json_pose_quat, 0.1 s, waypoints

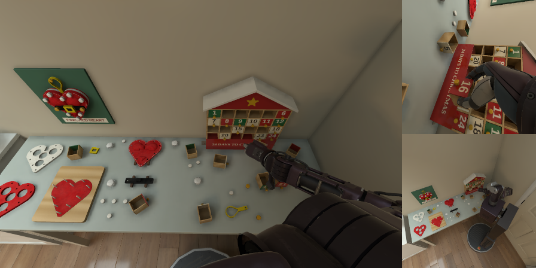R 378 -407 908, 39 -59 -70, 84 55 0, 41, tips 13 12 104, 20 66 105, 5 66 105, -9 36 47, -18 35 43. Base. Head -26 52. Camera 117 -36 1521, 56 -27 -78, -44 -90 0
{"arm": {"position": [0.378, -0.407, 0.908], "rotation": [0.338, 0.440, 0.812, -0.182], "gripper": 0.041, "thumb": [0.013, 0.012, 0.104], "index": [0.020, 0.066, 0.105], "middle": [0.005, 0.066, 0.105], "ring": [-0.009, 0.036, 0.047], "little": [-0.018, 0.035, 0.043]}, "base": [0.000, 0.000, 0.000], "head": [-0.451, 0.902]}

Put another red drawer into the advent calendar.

{"arm": {"position": [0.382, -0.398, 0.938], "rotation": [0.370, 0.256, 0.887, -0.104], "gripper": 0.027, "thumb": [0.014, 0.031, 0.101], "index": [0.019, 0.055, 0.103], "middle": [0.005, 0.056, 0.102]}, "head": [-0.449, 0.901]}
